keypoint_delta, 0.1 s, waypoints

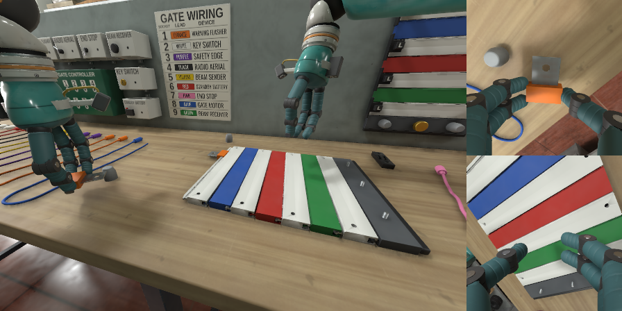R 131 90 335, -18 96 -19, 68 26 68, 38, tips 0 -28 146, 12 27 146, -12 27 146. L -271 146 244, 1 100 0, 44 -1 -90, 35, tips 0 26 145, 12 -26 147, -12 -26 147. Base. Head 0 24. Camera 1056, 0 41 91, 100 0 0

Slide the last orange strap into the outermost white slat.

R500500500503502504497499498t500501499i500500500m500499500 L516501491502500518499501482t500492498i500508499m500506499 B501500500 E499500
